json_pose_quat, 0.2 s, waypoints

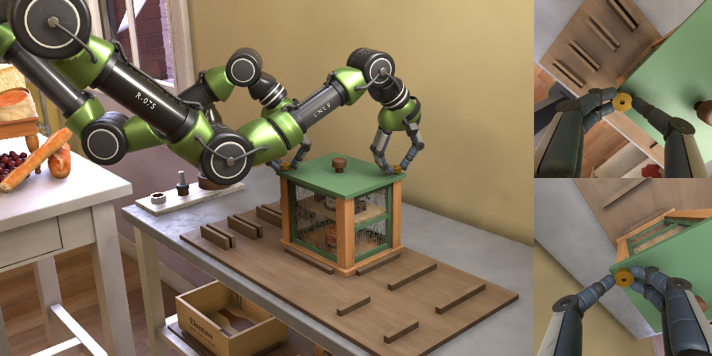R 735 -339 218, 5 13 -99, -94 35 0, 19, tips 0 -19 144, 12 18 146, -12 17 146. L 576 -157 218, 10 9 -99, 67 -74 0, 20, tips 0 20 144, 12 -17 146, -12 -17 146. Base. Camera -237 -1290 688, 52 78 -34, 82 -57 -6
{"right": {"position": [0.735, -0.339, 0.218], "rotation": [0.057, -0.570, 0.819, 0.039], "gripper": 0.019, "thumb": [0.000, -0.019, 0.144], "index": [0.012, 0.018, 0.146], "middle": [-0.012, 0.017, 0.146]}, "left": {"position": [0.576, -0.157, 0.218], "rotation": [0.025, -0.931, -0.359, -0.064], "gripper": 0.020, "thumb": [0.000, 0.020, 0.144], "index": [0.012, -0.017, 0.146], "middle": [-0.012, -0.017, 0.146]}, "base": [0.000, 0.000, 0.000]}

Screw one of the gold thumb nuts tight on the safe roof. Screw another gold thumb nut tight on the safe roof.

{"right": {"position": [0.735, -0.340, 0.218], "rotation": [0.058, -0.555, 0.829, 0.039], "gripper": 0.004, "thumb": [0.000, -0.009, 0.141], "index": [0.012, 0.009, 0.144], "middle": [-0.012, 0.008, 0.143]}, "left": {"position": [0.575, -0.157, 0.218], "rotation": [0.025, -0.934, -0.351, -0.064], "gripper": 0.004, "thumb": [0.000, 0.014, 0.142], "index": [0.012, -0.011, 0.144], "middle": [-0.012, -0.011, 0.144]}}
